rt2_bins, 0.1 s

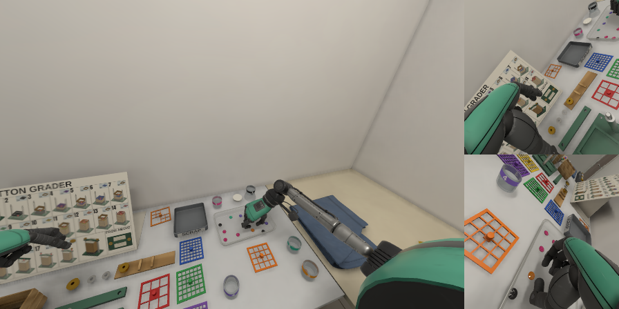R 462 -293 31, 13 -1 -99, 8 100 0, 11, tips 18 28 106, 17 66 108, 6 44 74, -10 40 66, -22 39 59. L 403 269 251, 1 0 -100, -87 49 -1, 96, tips 15 12 123, 24 -105 124, 6 -106 125, -10 -40 66, -22 -39 60. Base. Camera 105 -36 617, 80 -35 -48, -39 -92 2

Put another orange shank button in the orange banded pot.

0 129 128 123 128 128 128 224 128 128 128 128 128 128 128 128 128 128 128 128 128 128 128 128 128 128 128 128 128 0 128 128 128 128 128 128 128 128 128 128 128 128 128 128 128 128 128 128
